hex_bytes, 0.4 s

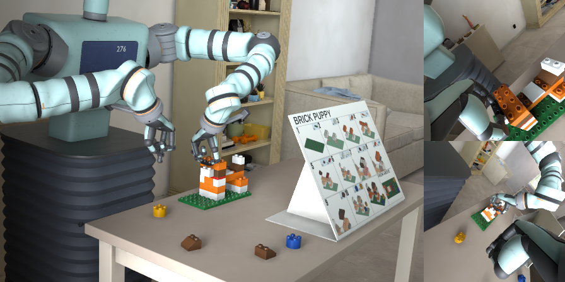R -101 305 1169, 1 100 -1, 62 0 78, 0, tips 18 37 68, 14 40 105, 5 36 62. L 4 366 1368, 17 98 2, 74 -11 -67, 17, tips 14 -18 91, 14 -58 92, 5 -37 53. Base. Camera 467, 1 22 98, 100 -5 0

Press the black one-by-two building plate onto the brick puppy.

800800800800800800FFF8008008008008008008008008007F07F685B800800800FC27F38097FE800800800800800800800800800
